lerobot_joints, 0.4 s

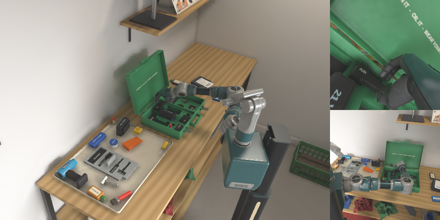R joints 112 105 -120 92 56 -36 27, 434 -653 69, 16 -21 -97, 89 -40 23, 30, tips 15 23 124, 23 69 125, 6 69 124, -10 41 63, -21 39 59. Torso joints 623. Base. Camera 384 950 1284, 1 -78 -62, -100 -7 7
{"j1.pos": 111.6, "j2.pos": 104.9, "j3.pos": -119.8, "j4.pos": 91.8, "j5.pos": 56.3, "j6.pos": -35.6, "j7.pos": 27.0, "grip.pos": 32, "thumb_x.pos": 15.0, "thumb_y.pos": 23.5, "thumb_z.pos": 124.0, "index_x.pos": 23.3, "index_y.pos": 69.1, "index_z.pos": 125.3, "middle_x.pos": 6.1, "middle_y.pos": 68.5, "middle_z.pos": 124.4, "ring_x.pos": -9.7, "ring_y.pos": 40.5, "ring_z.pos": 63.5, "little_x.pos": -21.1, "little_y.pos": 39.3, "little_z.pos": 58.7, "t1.pos": 622.6, "forward.pos": 0.0, "left.pos": 0.0, "turn_left.pos": 0.0}

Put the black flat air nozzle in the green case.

{"j1.pos": 111.5, "j2.pos": 105.1, "j3.pos": -118.5, "j4.pos": 92.0, "j5.pos": 57.2, "j6.pos": -36.7, "j7.pos": 25.9, "grip.pos": 35, "thumb_x.pos": 15.0, "thumb_y.pos": 23.6, "thumb_z.pos": 124.0, "index_x.pos": 23.5, "index_y.pos": 70.9, "index_z.pos": 125.3, "middle_x.pos": 7.0, "middle_y.pos": 73.9, "middle_z.pos": 126.4, "ring_x.pos": -9.7, "ring_y.pos": 40.5, "ring_z.pos": 65.5, "little_x.pos": -20.7, "little_y.pos": 38.9, "little_z.pos": 59.8, "t1.pos": 622.6, "forward.pos": -0.1, "left.pos": -0.1, "turn_left.pos": 0.0}
